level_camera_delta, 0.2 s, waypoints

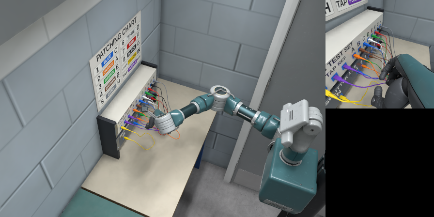R -29 1093 947, -49 85 17, 33 0 95, 6, tips 18 32 106, 18 62 108, 7 44 74, -10 41 66, -22 40 59. Base. Camera 1345, 3 72 69, 100 -4 0

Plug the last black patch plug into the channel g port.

R504498499500500500501t500498501i499502500m500500500r500500500l500500500 B500500500
